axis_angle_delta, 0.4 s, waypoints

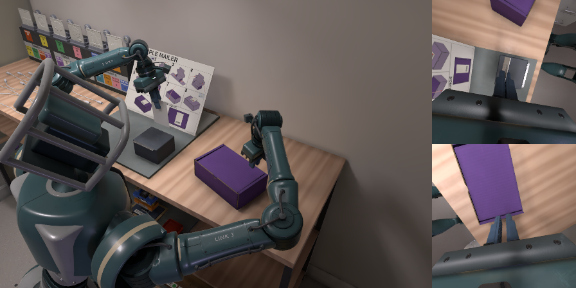R 539 -148 1024, 15 24 -96, 99 -10 13, 11. L 479 269 1082, 9 -27 -96, -98 -19 -4, 0. Base. Camera -134 -613 1726, 57 54 -61, 70 -71 2

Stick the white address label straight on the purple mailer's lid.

right position: 0.0 0.0 0.0
left position: 2.1 -15.9 -1.6; rotation: -0.02 -0.96 -0.27 28.1; gripper: 0.0
base: 0.0 0.0 0.0
